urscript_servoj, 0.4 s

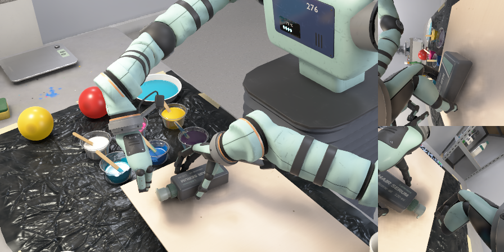R joints 78 16 -41 64 91 -81 -1, 601 74 829, 0 0 -100, 29 96 0, 0, tips 17 38 68, 15 40 105, 5 37 62. L joints 51 53 -45 116 80 -59 -30, 505 88 799, 52 -7 -85, 13 99 0, 65, tips 13 0 105, 18 -79 106, 4 -78 105. Torso joints 162. Camera 853 627 1430, -43 -67 -61, -83 56 -3
servoj([1.3547, 0.2775, -0.7189, 1.1149, 1.5851, -1.4223, -0.0225]) # right
rq_move(255) # right
set_thumb([0.017, 0.038, 0.068]) # right
set_index([0.015, 0.040, 0.105]) # right
set_middle([0.005, 0.037, 0.062]) # right
servoj([0.8872, 0.9319, -0.7805, 2.0316, 1.3945, -1.0310, -0.5202]) # left
rq_move(48) # left
set_thumb([0.013, 0.000, 0.105]) # left
set_index([0.018, -0.079, 0.106]) # left
set_middle([0.004, -0.078, 0.105]) # left
set_torso([0.162])

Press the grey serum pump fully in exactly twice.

servoj([1.3361, 0.2719, -0.7237, 1.1114, 1.5681, -1.4025, -0.0388]) # right
set_thumb([0.017, 0.037, 0.068]) # right
set_middle([0.005, 0.037, 0.063]) # right
rq_move(87) # left
set_thumb([0.013, -0.007, 0.105]) # left
set_index([0.018, -0.072, 0.106]) # left
set_middle([0.004, -0.070, 0.105]) # left
